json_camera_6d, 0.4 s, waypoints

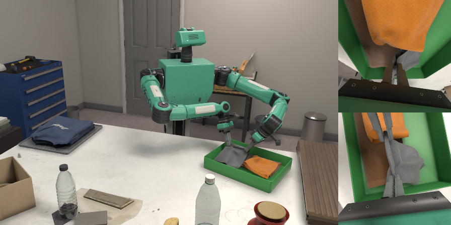R 341 176 1796, 20 98 -1, -61 12 -78, 3. L 433 201 1732, -50 71 49, -61 12 -79, 11. Base. Camera 1687, 2 -94 -35
{"right": {"position": [0.341, 0.176, 1.796], "rotation": [0.766, -0.158, -0.623, -0.612, 0.117, -0.782], "gripper": 0.003}, "left": {"position": [0.433, 0.201, 1.732], "rotation": [0.618, 0.691, -0.375, -0.606, 0.116, -0.787], "gripper": 0.011}, "base": [0.000, 0.000, 0.000]}

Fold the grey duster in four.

{"right": {"position": [0.340, 0.174, 1.794], "rotation": [0.766, -0.158, -0.623, -0.612, 0.117, -0.782], "gripper": 0.000}, "left": {"position": [0.432, 0.198, 1.730], "rotation": [0.621, 0.689, -0.374, -0.607, 0.120, -0.786], "gripper": 0.006}, "base": [0.000, 0.000, 0.000]}
